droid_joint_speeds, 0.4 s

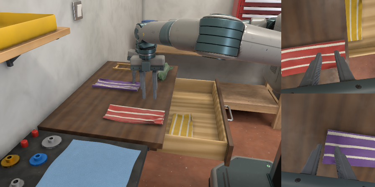R joints 86 11 -82 69 -102 91 -34, 739 -26 846, 11 0 -99, 99 2 11, 34. L joints 108 36 -110 93 107 -83 -37, 633 223 902, -7 0 -100, -100 -1 7, 34. Torso joints 595. Base. Camera 492 1058 1333, 19 -88 -45, -98 -21 1

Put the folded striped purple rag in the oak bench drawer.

[0.00, 0.00, 0.00, 0.01, -0.01, 0.00, 0.02, 0.73, 0.00, 0.00, 0.00, -0.01, 0.00, 0.00, 0.00, 0.73, 0.000, 0.000, 0.000, 0.000]
